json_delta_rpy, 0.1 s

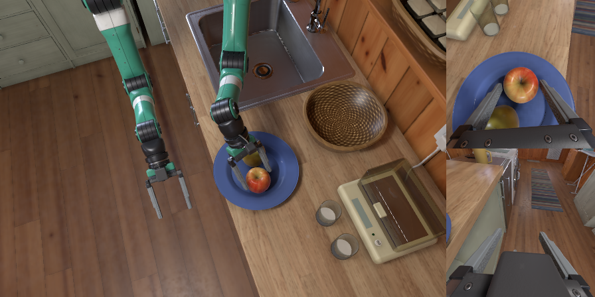R 535 -200 951, 84 0 -54, 0 -100 0, 80. L 523 65 960, 54 20 -82, 34 -94 0, 80. Base. Camera 880 -99 1940, -44 9 -89, 31 95 -6

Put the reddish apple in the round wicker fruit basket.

{"left": {"position": {"x": 2.4, "y": 0.8, "z": -4.1}}}
